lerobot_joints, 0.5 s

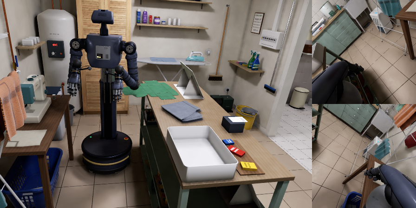R joints 6 10 -19 137 -2 -105 21, 423 -151 124, 0 0 -100, 100 0 0, 96, tips 15 -12 123, 21 106 124, 4 106 125, -13 107 122, -28 104 102. L joints 1 9 -19 135 -4 -98 20, 419 148 94, -1 0 -100, -100 0 1, 96, tips 15 12 123, 21 -106 124, 4 -106 125, -13 -107 122, -28 -104 102. Torso joints 782. Base. Camera 2076 378 769, -92 5 -40, 2 100 7
{"right_j1.pos": 6.4, "right_j2.pos": 9.7, "right_j3.pos": -19.0, "right_j4.pos": 137.0, "right_j5.pos": -1.7, "right_j6.pos": -105.2, "right_j7.pos": 20.8, "right_grip.pos": 100, "right_thumb_x.pos": 15.0, "right_thumb_y.pos": -12.0, "right_thumb_z.pos": 123.1, "right_index_x.pos": 21.1, "right_index_y.pos": 105.7, "right_index_z.pos": 124.2, "right_middle_x.pos": 4.0, "right_middle_y.pos": 106.3, "right_middle_z.pos": 125.3, "right_ring_x.pos": -12.5, "right_ring_y.pos": 106.7, "right_ring_z.pos": 121.6, "right_little_x.pos": -28.1, "right_little_y.pos": 104.4, "right_little_z.pos": 102.2, "left_j1.pos": 1.1, "left_j2.pos": 9.4, "left_j3.pos": -19.2, "left_j4.pos": 135.2, "left_j5.pos": -3.9, "left_j6.pos": -98.4, "left_j7.pos": 20.4, "left_grip.pos": 100, "left_thumb_x.pos": 15.1, "left_thumb_y.pos": 12.0, "left_thumb_z.pos": 123.1, "left_index_x.pos": 21.1, "left_index_y.pos": -105.7, "left_index_z.pos": 124.2, "left_middle_x.pos": 4.0, "left_middle_y.pos": -106.2, "left_middle_z.pos": 125.3, "left_ring_x.pos": -12.5, "left_ring_y.pos": -106.9, "left_ring_z.pos": 121.5, "left_little_x.pos": -28.1, "left_little_y.pos": -104.4, "left_little_z.pos": 102.2, "t1.pos": 781.9, "forward.pos": 0.0, "left.pos": 0.0, "turn_left.pos": 0.0}

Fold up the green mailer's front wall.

{"right_j1.pos": 6.5, "right_j2.pos": 9.6, "right_j3.pos": -19.2, "right_j4.pos": 136.9, "right_j5.pos": -1.9, "right_j6.pos": -105.1, "right_j7.pos": 20.8, "right_grip.pos": 100, "right_thumb_x.pos": 14.9, "right_thumb_y.pos": -12.0, "right_thumb_z.pos": 123.1, "right_index_x.pos": 21.1, "right_index_y.pos": 105.6, "right_index_z.pos": 124.3, "right_middle_x.pos": 3.9, "right_middle_y.pos": 106.3, "right_middle_z.pos": 125.3, "right_ring_x.pos": -12.6, "right_ring_y.pos": 106.7, "right_ring_z.pos": 121.6, "right_little_x.pos": -28.2, "right_little_y.pos": 104.3, "right_little_z.pos": 102.2, "left_j1.pos": 1.0, "left_j2.pos": 9.5, "left_j3.pos": -19.1, "left_j4.pos": 135.2, "left_j5.pos": -3.8, "left_j6.pos": -98.3, "left_j7.pos": 20.4, "left_grip.pos": 100, "left_thumb_x.pos": 15.1, "left_thumb_y.pos": 12.0, "left_thumb_z.pos": 123.1, "left_index_x.pos": 21.1, "left_index_y.pos": -105.7, "left_index_z.pos": 124.2, "left_middle_x.pos": 4.0, "left_middle_y.pos": -106.2, "left_middle_z.pos": 125.3, "left_ring_x.pos": -12.5, "left_ring_y.pos": -106.9, "left_ring_z.pos": 121.5, "left_little_x.pos": -28.1, "left_little_y.pos": -104.4, "left_little_z.pos": 102.2, "t1.pos": 781.9, "forward.pos": 2.5, "left.pos": 0.0, "turn_left.pos": 2.3}
